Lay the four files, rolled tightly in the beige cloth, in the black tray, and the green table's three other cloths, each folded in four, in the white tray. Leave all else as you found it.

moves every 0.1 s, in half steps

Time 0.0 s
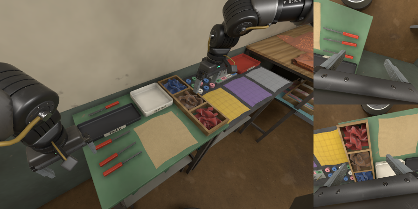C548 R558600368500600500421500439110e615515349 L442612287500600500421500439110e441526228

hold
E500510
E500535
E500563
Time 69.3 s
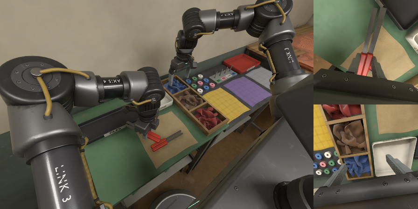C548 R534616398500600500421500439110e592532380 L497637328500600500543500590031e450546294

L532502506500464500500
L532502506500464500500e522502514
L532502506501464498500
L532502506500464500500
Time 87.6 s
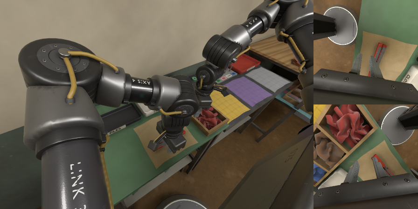C548 R549624349500600501511501401038e594523375 L516633310500600500447500585022e464538293

R501542451498468499495 L488524490
R497552446500466500500 L490530489
R495564440500466500494e424548497 L491538487
R493572436500466500500 L490544489
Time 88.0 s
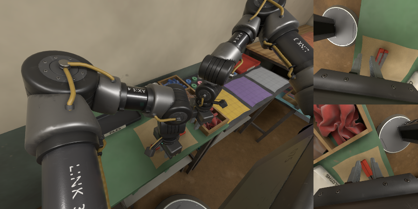C548 R549635338500600500535500406027e581531376 L514640308500600500447500585022e462543293

R492570438500466500494 L492546490
R491556451499474502500 L494536491e501524503
R493538467499482502500 L497526493
R499520483
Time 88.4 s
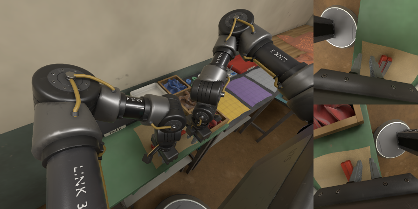C548 R547647327500600500552500415021e567544373 L512648306500600500447500585022e461548294

R502506494 L503504499
hold
hold
R499504502 L498504499
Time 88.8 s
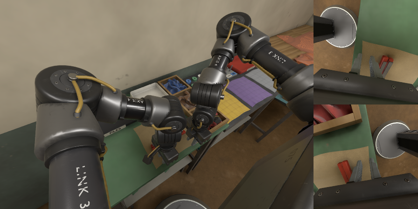C548 R547648326499600500553500415021e567545373 L513648306500600500447500585022e461549294

R499508502501500498500 L498508499
R499512502 L499512502
R499514502 L499514502
R499514502 L499514502
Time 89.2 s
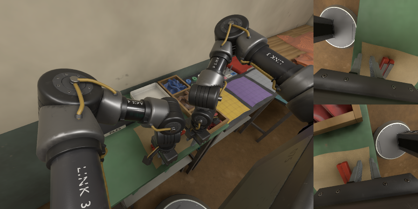C548 R546651327500600500553500415021e566547373 L512651306500600500447500585022e461551294

R499510502 L499510502
hold
hold
R498500499
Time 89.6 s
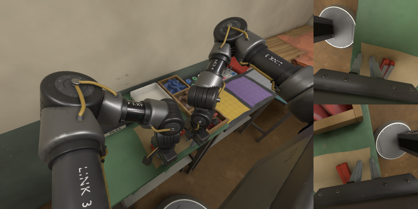C548 R546652327500600500553500415021e566548373 L512652306500600500447500585022e461552294

hold
hold
R500502500 L500502500
L500504500
R500504500 L501506498
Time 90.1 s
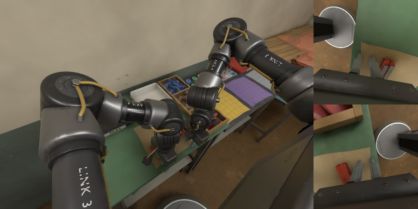C548 R546652327500600500553500415021e566549373 L512653306500600500447500585022e461553294

R500504500 L500506500
R500506500 L500506500500500500497
hold
hold
